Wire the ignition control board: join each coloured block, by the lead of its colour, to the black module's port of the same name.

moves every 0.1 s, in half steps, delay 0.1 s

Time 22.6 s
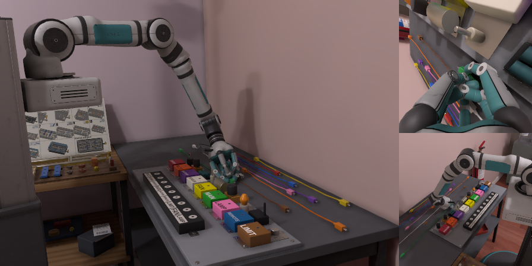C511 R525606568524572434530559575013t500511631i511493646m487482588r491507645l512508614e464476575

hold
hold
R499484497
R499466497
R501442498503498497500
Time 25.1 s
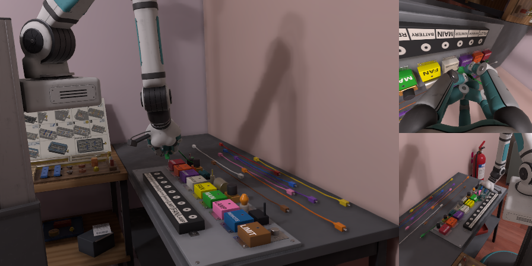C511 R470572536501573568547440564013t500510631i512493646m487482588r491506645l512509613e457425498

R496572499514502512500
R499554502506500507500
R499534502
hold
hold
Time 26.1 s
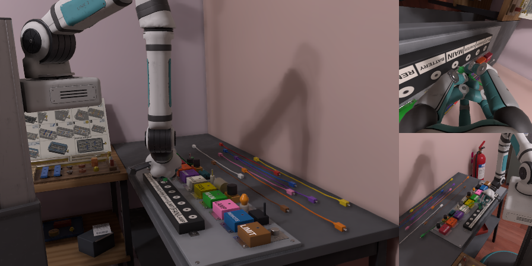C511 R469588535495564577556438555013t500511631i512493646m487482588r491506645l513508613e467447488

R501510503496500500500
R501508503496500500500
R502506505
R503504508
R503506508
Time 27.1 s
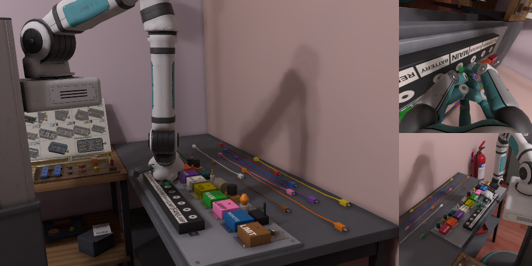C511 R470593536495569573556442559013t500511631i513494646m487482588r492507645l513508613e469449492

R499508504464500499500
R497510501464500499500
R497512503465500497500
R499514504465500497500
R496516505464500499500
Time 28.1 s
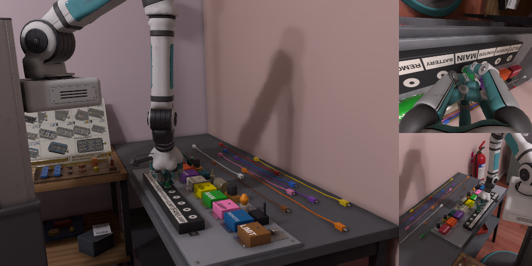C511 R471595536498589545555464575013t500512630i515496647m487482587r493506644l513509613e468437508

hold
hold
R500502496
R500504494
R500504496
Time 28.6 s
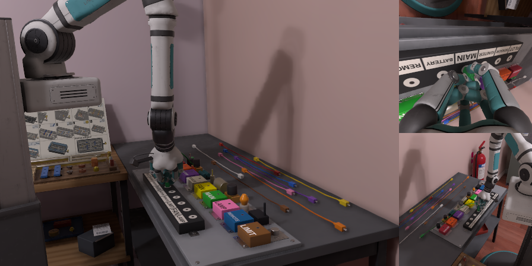C511 R471595536498589545555464575013t500512630i515496647m487482587r493506644l513509612e468437508

R500504500
R500500500
R499496497
hold
hold
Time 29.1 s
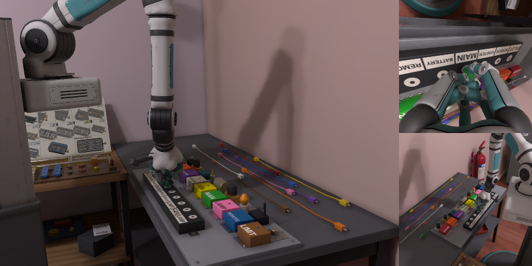C511 R471594536498589545555464575013t500512630i515496647m487482587r493506644l513509613e468437508

Rt500506492i502500499r502500497
Ri509497500r494509500
Ri510497499r494509500
Ri510497499r494509499
Rt500507492i501499500r496507501
Rt500507493i496500501r499503502
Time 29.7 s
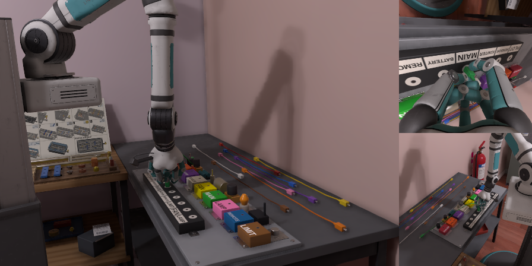C511 R471594536498590545555464575019t500511630i524493646m487482587r487514643l513508613e468437508

Rr501501503
Ri496501500r502499502
Rr502499501
hold
hold
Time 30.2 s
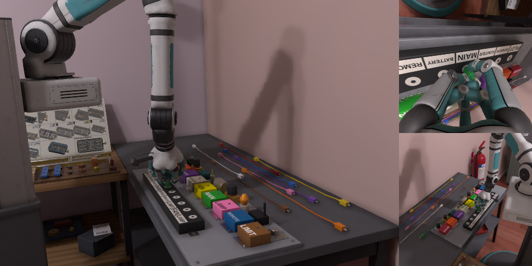C511 R471594536498590545555464575020t500511631i520494647m487482587r487517646l513508613e468436508

hold
hold
R497500501t500507492
hold
hold
R497498501
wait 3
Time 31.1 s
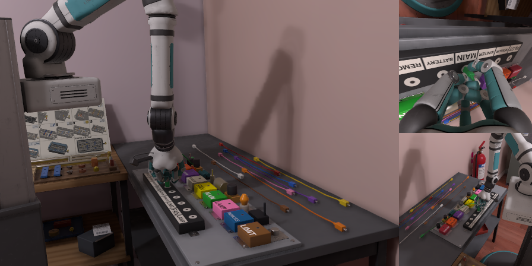C511 R470594536498590545555464575020t500511631i520494647m487482587r488517646l513508613e468436509

R499486493501502498500
R500470485499506497500t500507492
R502448479498510495500t500507492
R508432480496514490500
R525420491486524486500
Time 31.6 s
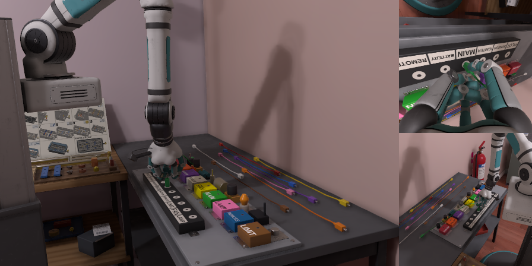C511 R471588533501590544557463573019t500511631i520494647m487482587r488517646l513508613e464430507

R538416509478534485500
R536430529475536488500t500507492
R529452542478534491500
R523468550484532498500
R520478553487532501500
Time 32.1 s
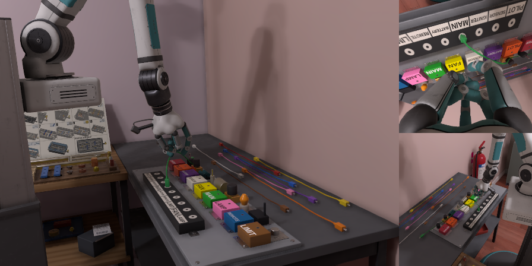C511 R480570537522595524572468562020t500511630i520494647m487482587r488517646l513508613e447411522

R515484549490530503500
R510490540495526502500
R509494532499522504500t500507492
R507494531499522504500
R510494540501530507500t500507492
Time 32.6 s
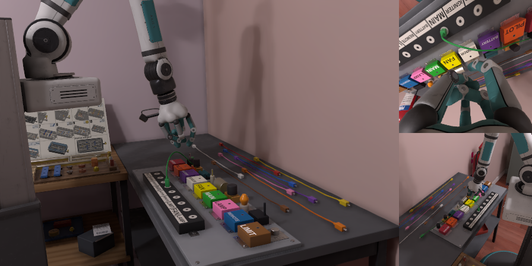C511 R484566549524597510586474544020t500511631i520494647m487482587r488517646l513508613e441408535

R508496555504542510500
R506498554507542514500
R503498542510534513500
R503498536513530512500
R503498536513532512500t500507492
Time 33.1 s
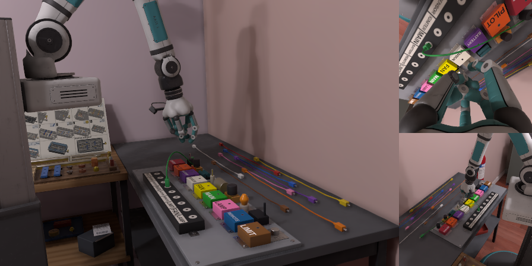C511 R486566561517598507598482513020t500511630i520494647m487482587r488517646l513508613e440409542

R505498541517538516500
R505498547522546522500
R508498551525552523500
R506498550527552524500
R502500548529550525500t500507492
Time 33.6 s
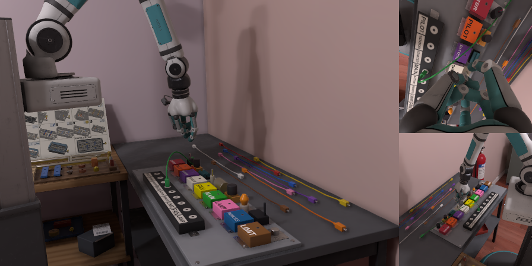C511 R487566573506598519596500473020t500511631i520494647m487482587r488517646l513508613e443412544

R502500548530550523500
R500502554532548523500t500507492
R496504559532546523500t500507492
R477512551526534521500
R459518538517520517500
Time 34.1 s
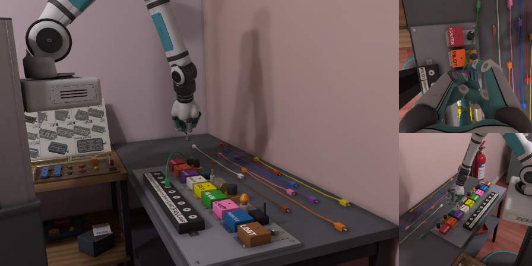C511 R487566589499590544572531438019t500511631i520494647m487482587r488517646l513508613e449417545

R455518514506508513500
R462514498501502509500
R477506493t500507492
R490502494
hold
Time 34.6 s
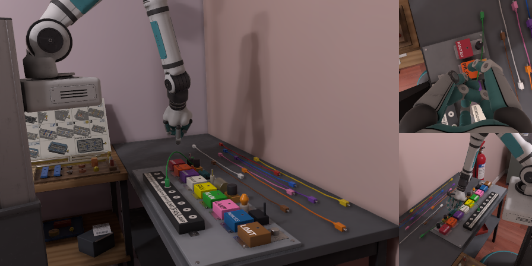C511 R477570594494586550562542434020t500511631i520494647m487482587r488517646l513508613e451420548

hold
R501498498
hold
Rt500507492 B503499500
B510497500
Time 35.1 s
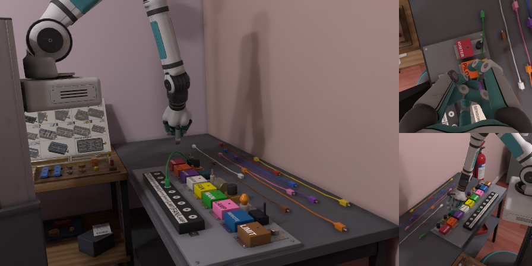C511 R477571593493586550563542435020t500511631i520494647m487482587r488517646l513508613e451420548

Rt500507492 B519495500
B523494500
B518496500
hold
hold
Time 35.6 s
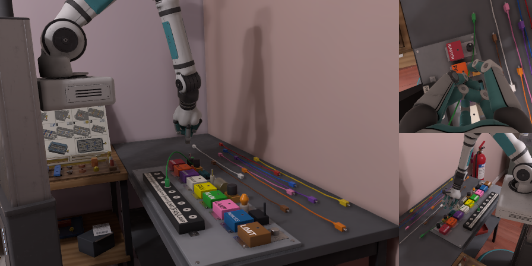C511 R487571597493587550562543434020t500511631i520494647m487482587r488517646l513508613e460420551

Rt500507492
hold
hold
hold
hold
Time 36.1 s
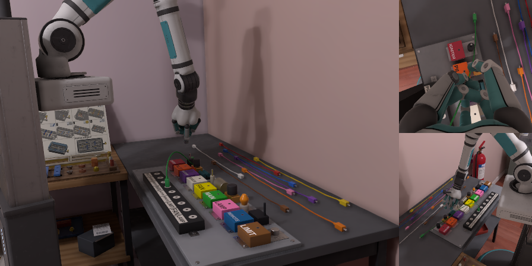C511 R486571596493586550563542434020t500511631i520494647m487482587r488517646l513508613e459420551

Rt500507492
hold
Rt500507492
R500494500t500507492
R500480504501502498500
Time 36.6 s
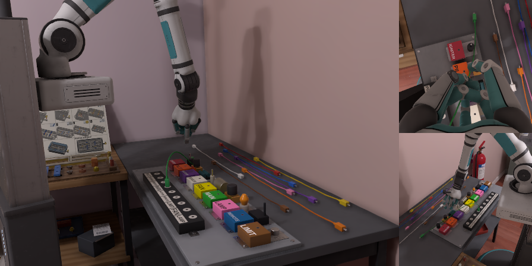C511 R486570596493586550562542434020t500511631i520494647m487482587r488517646l513508613e459420551

R501472518503506499500
R505476541502514505500
R513484565500526515500
R516492584501540524500t500507492
R516496590501550529500
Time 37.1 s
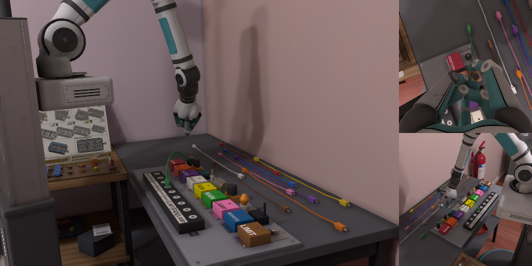C511 R488565607495586551549547426020t500511630i520494647m487482587r488517646l513508613e456418554

R514500588503554531500
R515508581502556533500
R513522574499554534500
R512534563497554533500
R508550540497554535500t500507492
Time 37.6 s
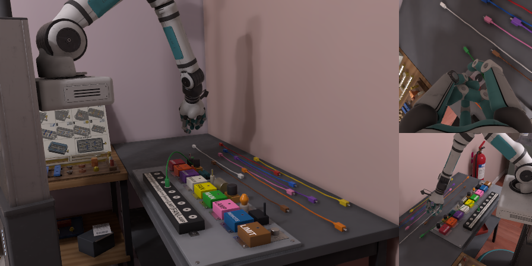C511 R492569630495585553494553415020t500511631i520494647m487482587r488517646l513508613e456425566

R503562519496548533500
R500568506494538526500t500507492
R498562506494524519500
R499550508
R499532508499502502500
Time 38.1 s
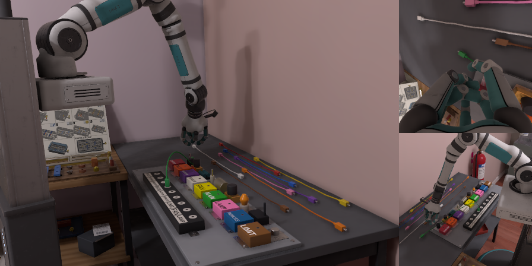C511 R492586636492586550454541422020t500511631i520494647m487482587r488517646l513508613e461439574

hold
R498500499t500507492
hold
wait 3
R501496496
Rt500507492
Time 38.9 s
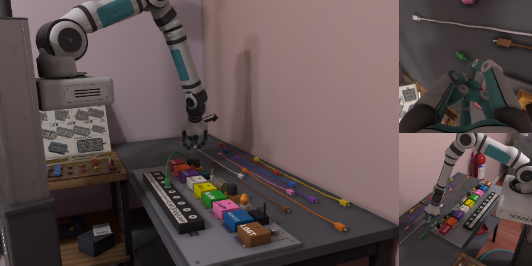C511 R492589637492586550453541422020t500511631i520494647m487482587r488517646l513508613e463443576

hold
Rt500507492
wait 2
R497508507504502501500
R494522521506506500500
R491540539510510502500t500507492
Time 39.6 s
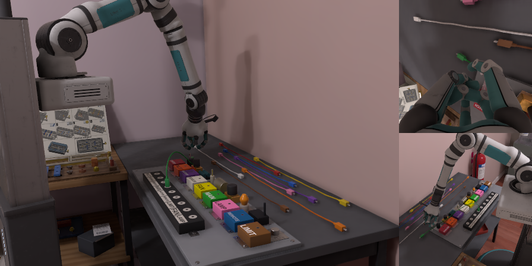C511 R492590638492585552452542423020t500511630i520494647m487482587r488517646l513508613e463444577

R490552552514512501500
R490556546514510501500
R493548534511506500500
R497534518
R498520510t500507492
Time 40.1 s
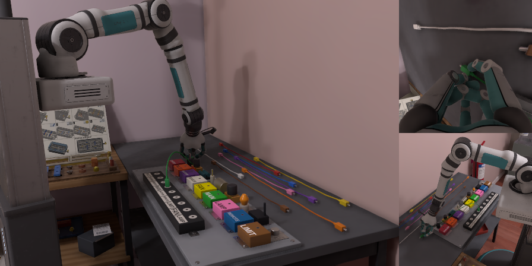C511 R490603650495580560446549431020t500511631i520494647m487482587r488517646l513508613e463458584

R499510504
R498502499500502500500t500507492
hold
Rt500507492
Rr504495500
Ri498501500r510486493
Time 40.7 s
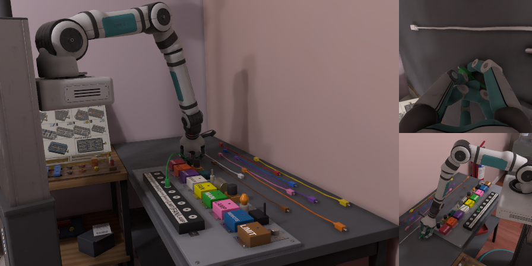C511 R490606651496580560446549432019t500511631i519493646m487482587r488516646l513508613e463462585

Ri485505494r511486492
Rt500507492i485505495r511485491
Rr511486490
Rr513486489
Ri490506494r513489489
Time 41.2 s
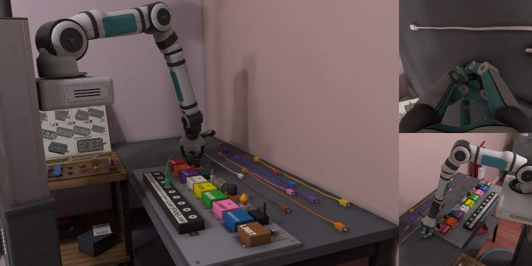C511 R490606651496580560445549432013t500511630i514494646m487482587r492507644l513508613e463462585

Rr513491490
hold
Ri489505493r513492491
hold
hold
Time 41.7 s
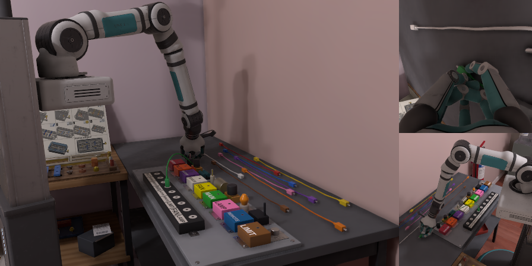C511 R490606651496580560445549432012t500511631i514494647m487482587r492506644l513508613e463462585

R501482498
R503464499503500499500
R507442499502498494500
R513426501502494490500
R524404505499486480500
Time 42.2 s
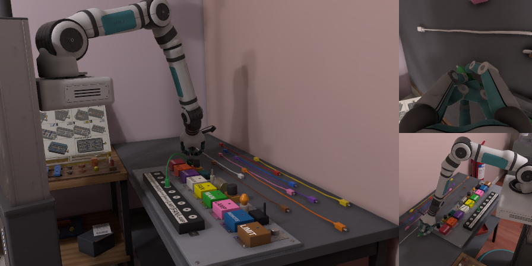C511 R491599651497579561447550432013t500511630i514493646m487482587r492506644l513508613e462456584

R533392503494476472500
R535398482484468464500
R533416455478464459500
R526442435474462457500
R521462426471462460500
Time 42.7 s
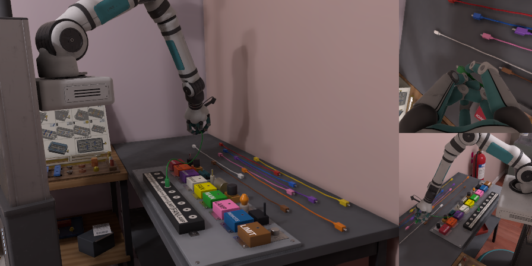C511 R499574648506584554479554418013t500511631i514493646m487482587r492506644l513508613e456435577

R516476422468462461500
R515480420466462461500
R510486416467460463500
R508488415467460463500
R510494411467458465500
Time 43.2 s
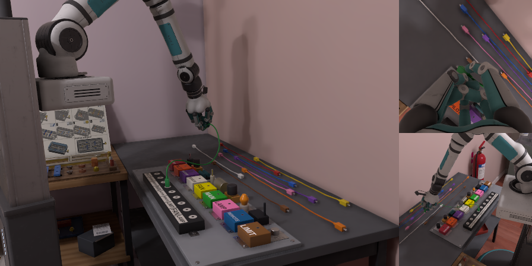C511 R504567627523591534527527408012t500511631i514493646m487482587r492506644l513508612e450423570

R509496409467458465500
R508498404468458468500
R507498402470456468500
R509500396470454468500
R509500392470454468500
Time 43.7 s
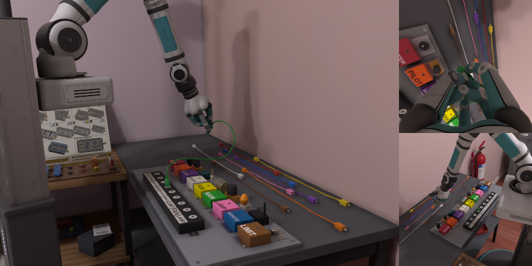C511 R508565603541589520564487424013t500511630i514493646m487482587r492506644l513508613e449417563

R510500383473454470500
R512500378477454471500
R511500375481458473500
R511502375484464474500
R510504379492470477500
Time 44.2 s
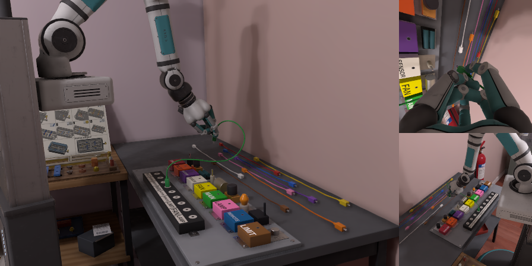C511 R512565572556580522580454462013t500511631i514493646m487482587r492506644l513508612e456416549

R507504384496476477500
R504504387501480477500
R503506389504484478500
R500510386506490479500
R497514383509494478500
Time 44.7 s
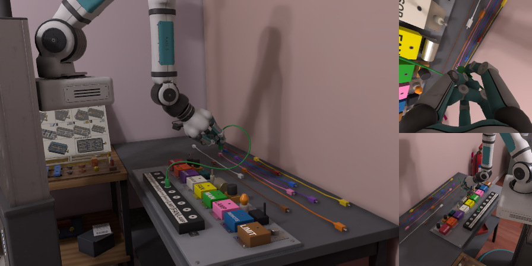C511 R514566542566567533575436481013t500511630i514493646m487482587r492506644l513508612e467422521

R486528391509500482500
R463550410511506494500
R457564440510508502500
R464572471509508506500
R478566491506506507500
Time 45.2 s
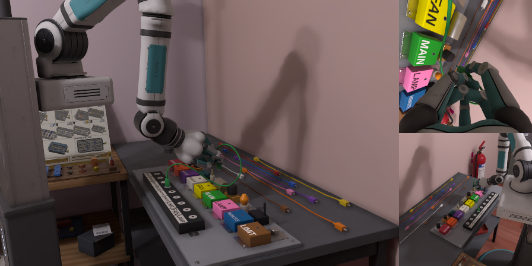C511 R509576517573557538567431474013t500511630i514493646m487482587r492506644l513508612e470439489

R490550498502502505500
R498530499
R497512501499500502500
hold
hold
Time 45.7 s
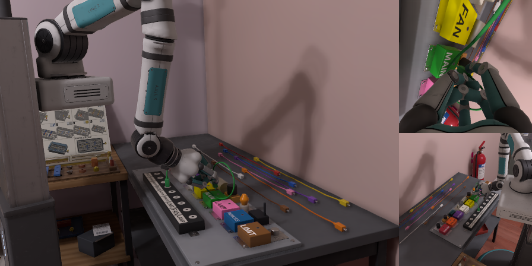C511 R506588515572558538569434471012t500511631i514493646m487482587r492506644l513508612e474451484

hold
hold
R499498502
R499498504
hold
hold
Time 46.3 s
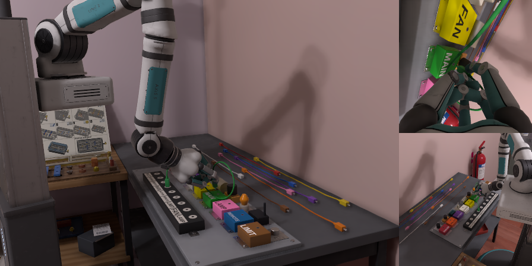C511 R506588516571559538570434471013t500511630i514493646m487482587r492506644l513508612e474451485

hold
R500500500499500502500
R502504501495500507500
R504508500492500510500
R504508501490500509500
R504506500493500506500
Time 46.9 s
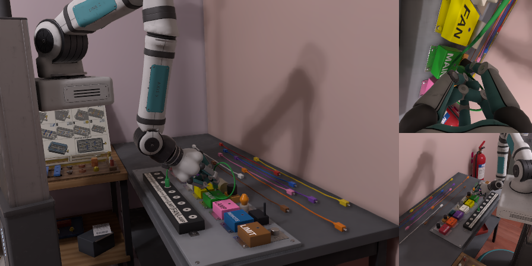C511 R507589516569563537572436473013t500511631i514493646m487482587r492506644l513508612e475449487

R504504500
R507504499
R505506498
R501506498
R497506501499500504500
